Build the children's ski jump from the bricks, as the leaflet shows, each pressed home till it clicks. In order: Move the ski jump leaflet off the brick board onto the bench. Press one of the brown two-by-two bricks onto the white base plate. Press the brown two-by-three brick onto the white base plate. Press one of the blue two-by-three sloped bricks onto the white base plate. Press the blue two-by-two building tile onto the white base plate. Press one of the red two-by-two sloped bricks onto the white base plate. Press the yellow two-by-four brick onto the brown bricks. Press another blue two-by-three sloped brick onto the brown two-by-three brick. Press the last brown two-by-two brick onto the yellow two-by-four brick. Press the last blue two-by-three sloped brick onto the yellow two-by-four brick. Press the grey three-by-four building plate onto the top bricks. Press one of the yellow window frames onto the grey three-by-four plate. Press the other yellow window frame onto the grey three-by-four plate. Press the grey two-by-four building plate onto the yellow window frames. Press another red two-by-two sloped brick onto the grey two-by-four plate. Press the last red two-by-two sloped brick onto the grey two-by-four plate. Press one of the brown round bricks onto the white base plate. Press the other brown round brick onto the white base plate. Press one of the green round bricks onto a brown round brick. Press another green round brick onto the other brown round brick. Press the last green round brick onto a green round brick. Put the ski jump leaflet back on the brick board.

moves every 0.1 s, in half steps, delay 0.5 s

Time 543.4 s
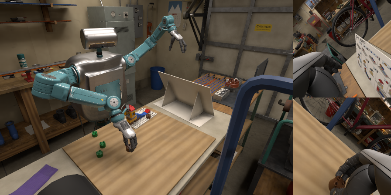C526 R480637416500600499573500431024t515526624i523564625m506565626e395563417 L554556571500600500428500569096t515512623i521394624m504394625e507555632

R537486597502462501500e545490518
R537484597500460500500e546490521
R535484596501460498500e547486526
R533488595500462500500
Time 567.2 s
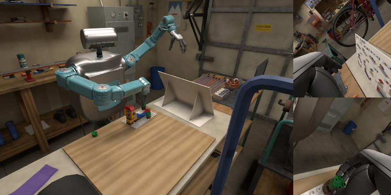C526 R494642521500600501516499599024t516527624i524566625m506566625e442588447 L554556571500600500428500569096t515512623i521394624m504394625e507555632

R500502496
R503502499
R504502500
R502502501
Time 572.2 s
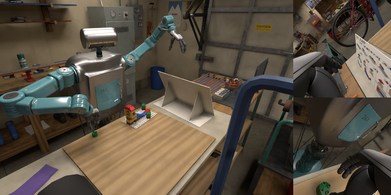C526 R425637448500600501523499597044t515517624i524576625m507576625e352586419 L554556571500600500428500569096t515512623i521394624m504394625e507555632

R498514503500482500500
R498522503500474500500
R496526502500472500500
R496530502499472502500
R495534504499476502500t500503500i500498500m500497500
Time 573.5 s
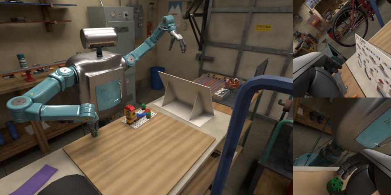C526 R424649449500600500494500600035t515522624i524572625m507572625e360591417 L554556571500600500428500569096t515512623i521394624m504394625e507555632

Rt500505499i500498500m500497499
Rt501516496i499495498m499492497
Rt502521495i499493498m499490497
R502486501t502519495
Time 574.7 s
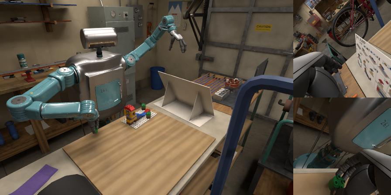C526 R426641452500600500496500600024t516527624i524566625m506566625e363589415 L554556571500600500428500569096t515512623i521394624m504394625e507555632

R570464570503516499500t502525492m499487495
R571470571500518500500
R571476576500520500500i498488496
R572482574501524498500e585478521
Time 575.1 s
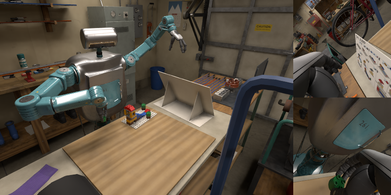C526 R439629464500600499504501600024t515527624i524566625m507566625e379585413 L554556571500600500428500569096t515512623i521394624m504394625e507555632

R572488574501524498500e582476527
R572496574501526498500e582478534
R574504575501526498500e583480541
R574514575501528498500
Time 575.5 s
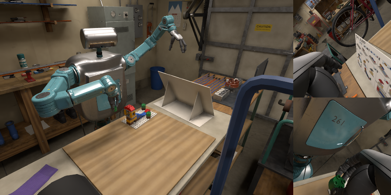C526 R455621482499600500519501598024t515527624i524566625m506565625e398582415 L554556571500600500428500569096t515512623i521394624m504394625e507555632

R573522572501528498500
R572528570501528498500
R569532568501528498500
R560534560499526497500
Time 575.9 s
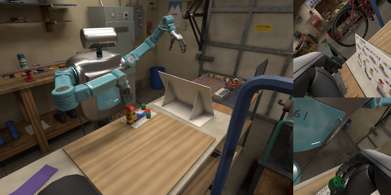C526 R469620496499600500534500594024t515527624i524566625m506565625e416577422 L554556571500600500428500569096t515512623i521394624m504394625e507555632

R550536549499520497500
R536536533501514498500e532508536
R518534516500508500500
R507524504
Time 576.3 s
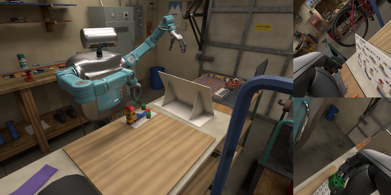C526 R484624511499600500552500585024t515527624i524566625m506565625e432576434 L554556571500600500428500569096t515512623i521394624m504394625e507555632

R502512501
R501504498
hold
hold
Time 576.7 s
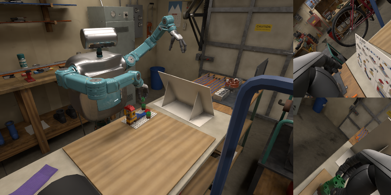C526 R493631521500600500563500578024t515527624i524566625m506565625e439577442 L554556571500600500428500569096t515512623i521394624m504394625e507555632

hold
hold
R500508500501498498500
R498514499501496498500
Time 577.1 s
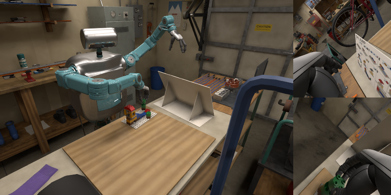C526 R494634521500600500563500577024t515527624i524566625m506565625e439578442 L554556571500600500428500569096t515512623i521394624m504394625e507555632

R500516500501496498500
R502512501
R503510502
R502506501
R497504498
R493502496
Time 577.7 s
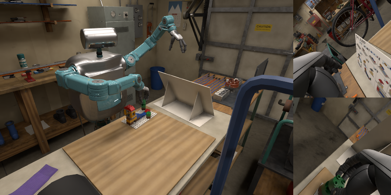C526 R494636521501600500562499579024t515527624i524566625m506565625e439580442 L554556571500600500428500569096t515512623i521394624m504394625e507555632

R494502499
R499502502
R503502502
hold
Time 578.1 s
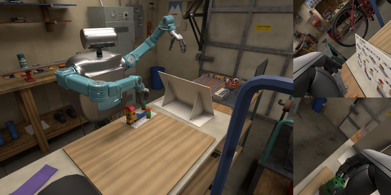C526 R494637521501600501561499579024t515527624i524566625m506565625e439581442 L554556571500600500428500569096t515512623i521394624m504394625e507555632

R503502499
R502502497
R500508496
R501514498
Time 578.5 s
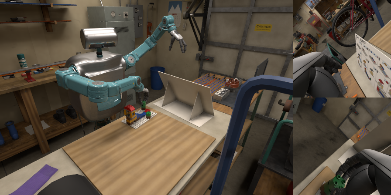C526 R494638521501600500561499579024t515527624i524565625m506565625e439581442 L554556571500600500428500569096t515512623i521394624m504394625e507555632

R500518500
R500520500
hold
R501516498
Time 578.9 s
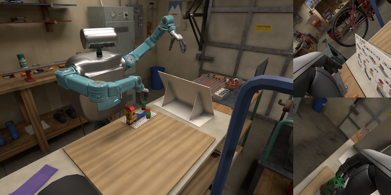C526 R494638521501600501561499579024t515527624i524566625m506565625e439581441 L554556571500600500428500569096t515512623i521394624m504394625e507555632

hold
hold
R501508498t500513497i499494499m500494498
R501502498t501500500i500499500m500499500
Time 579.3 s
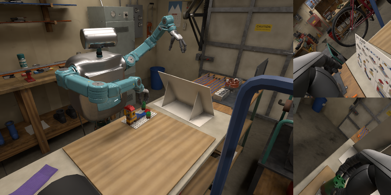C526 R494639521501600501561498579023t515527624i524565625m506565625e439582442 L554556571500600500428501569096t515512623i521394624m504394625e507555632

R501502498t500499500i500501500m500501500
Rt500499500i500501500m500501500
Rt500499500i500502500m500502500
Rt500498500i500502500m500503500
R500500500t500494500i500507500m500507500
Rt500495500i499507500
Rt500497500i499504500
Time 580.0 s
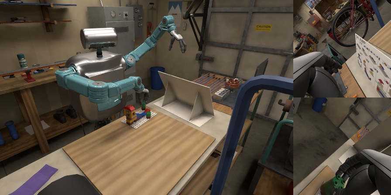C526 R494639521501600500561499579028t515524624i524567625m506567625e439582442 L554556571500600500428500569096t515512623i521394624m504394625e507555632

R500496500t500504500i500497500m500497500
R500476500t500507500m500495500
R500454500i500496500
R500444500499500502500t500502500i500499500m500499500
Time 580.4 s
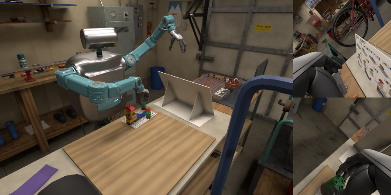C526 R494639521501600500561499579036t515521624i524572625m506572625e439582441 L554556571500600500428500569096t515512623i521394624m504394625e507555632

R500448500t500509498i499495499m500496499
R500468500t500500499i500499500m501500500e501476503
R500488500t500508498i499496499m500496499
Rt500497501i500501501m500500501
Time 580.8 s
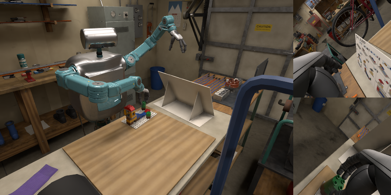C526 R494634521501600501561499579030t515525624i524570625m506569625e439579441 L554556571500600500428500569096t515512623i521394624m504394625e507555632

Rt500502500i500499500m500498500
Rt500495501m500501500
Rt500497501 B497501503
Rm500501500 B488505513
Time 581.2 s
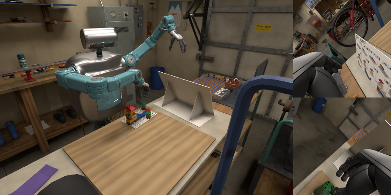C526 R494627521500600500561500579023t515529623i523568625m507568625e439575442 L554556571500600500428500569096t515512623i521394624m504394625e507555632

B474511527
B461516539
B452520548
B449521552
B451520550
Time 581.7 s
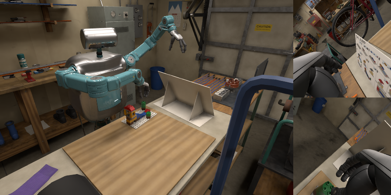C526 R494627522500600500561500579025t515527624i523567625m506567625e440575444 L554556572500600500427500568096t515512623i521394624m504394625e504555636

B457517543
B468513533
B481508520
hold
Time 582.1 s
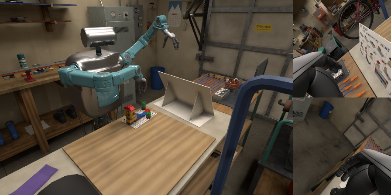C526 R487627551500600500550500587026t515526625i523567625m506567625e444575469 L540556609500600500419500559096t515512623i521394624m504394625e481555668

hold
hold
hold
hold
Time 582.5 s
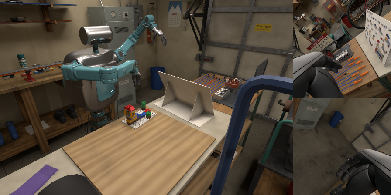C526 R477627578500600500539500592026t515526625i523567625m506567625e445575488 L523556642501600499412501548096t515512623i521394624m504394625e461555690

hold
hold
hold
hold
